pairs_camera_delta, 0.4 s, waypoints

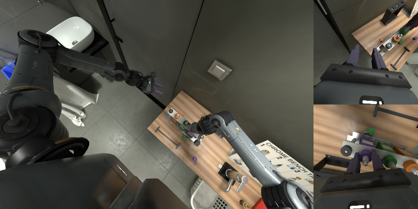R 248 169 762, 0 32 95, -96 -27 9, 35. L 22 -96 772, 74 23 63, -2 95 -32, 38. Base. Camera 1815, 0 -32 -95

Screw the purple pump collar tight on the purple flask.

R: position x=+0 y=+0 z=+1 rotation rx=+0.2 ry=+13.5 rz=+39.7 grip=-5 | base forward=+0 left=+0 turn_left=+0.0
